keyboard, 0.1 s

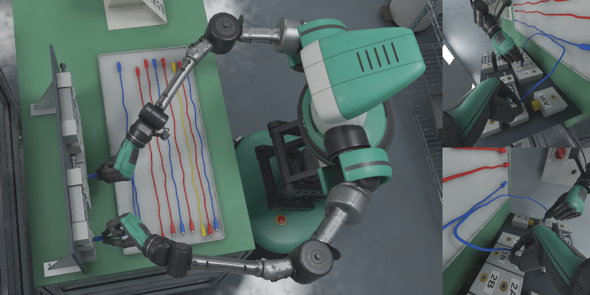R -134 1485 478, -83 53 -16, 19 0 -98, 0, tips 16 36 124, 18 53 126, 6 43 65, -9 41 58, -21 40 52. L -100 1407 293, -83 53 -16, 19 0 -98, 0, tips 16 -39 124, 16 -55 125, 6 -44 66, -10 -41 58, -21 -40 53. Base. Camera 1592, 12 93 36, 99 -13 0

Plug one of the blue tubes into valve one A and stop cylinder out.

R> ring -1 1 0 L> a2 s1 middle 0 0 -1 ring 0 -1 -1
